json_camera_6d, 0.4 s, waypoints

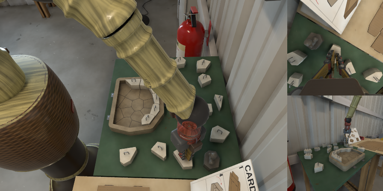R 143 206 743, 9 60 80, -87 43 -23, 3. Base. Camera 780, -9 -60 -80
{"arm": {"position": [0.143, 0.206, 0.743], "rotation": [0.480, 0.674, -0.561, -0.872, 0.432, -0.228], "gripper": 0.003}, "base": [0.000, 0.000, 0.000]}

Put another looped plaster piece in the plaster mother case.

{"arm": {"position": [0.116, 0.151, 0.721], "rotation": [0.438, 0.695, -0.571, -0.895, 0.399, -0.200], "gripper": 0.000}, "base": [0.000, 0.000, 0.000]}
